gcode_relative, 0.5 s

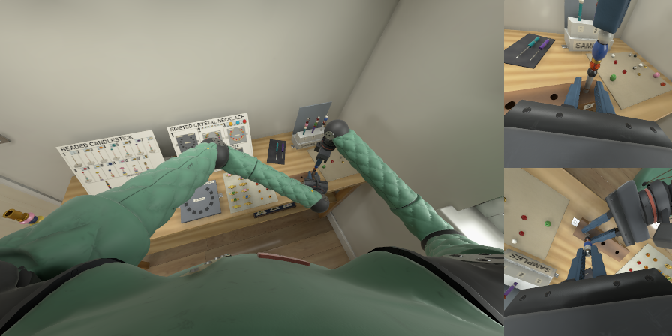R 612 -357 172, 0 0 -100, -85 52 0, 13. L 604 -355 73, 92 -20 -33, -22 -98 0, 25. Base. Camera 134 -11 847, 56 -2 -83, -4 -100 0

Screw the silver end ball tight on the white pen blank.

T1 G91 G1 X1.8 Y0.8 Z0.6 A0.9 B2.5 C-0.8 S0.0
T2 G91 G1 X-15.0 Y3.3 Z8.0
